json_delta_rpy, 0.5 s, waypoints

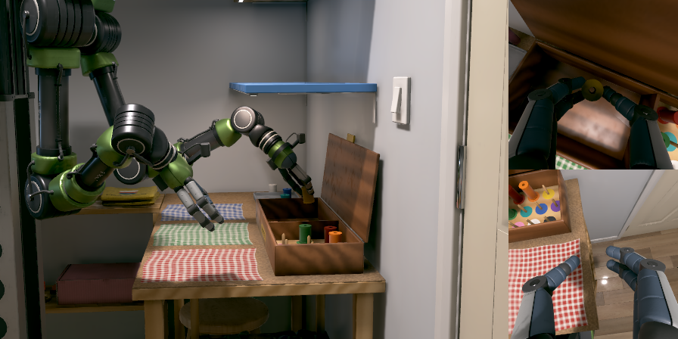R 394 -359 145, 61 -4 -79, -8 -100 -1, 38, tips 0 -29 146, 12 27 146, -12 27 147. L 644 66 124, 58 19 -79, 31 -95 0, 21, tips 0 19 145, 12 -19 147, -12 -18 147. Base. Camera 383 -1587 410, 7 99 -14, 100 -8 -1

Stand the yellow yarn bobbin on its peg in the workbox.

{"right": {"position": {"x": 0.0, "y": -0.3, "z": -0.1}, "thumb": {"thumb_x": 0.0, "thumb_y": -0.1, "thumb_z": 0.0}, "index": {"index_x": 0.0, "index_y": 0.6, "index_z": -0.1}, "middle": {"middle_x": 0.0, "middle_y": 0.5, "middle_z": 0.0}}, "left": {"position": {"x": 17.5, "y": -210.5, "z": -1.8}, "rotation": {"roll": -0.3, "pitch": 0.3, "yaw": -7.3}, "grip": 0.05, "thumb": {"thumb_x": 0.0, "thumb_y": -10.5, "thumb_z": -4.0}, "index": {"index_x": 0.0, "index_y": 9.0, "index_z": -2.9}, "middle": {"middle_x": 0.0, "middle_y": 8.8, "middle_z": -2.9}}, "base": {"forward": 0.0, "left": 0.1, "turn_left": 0.0}}
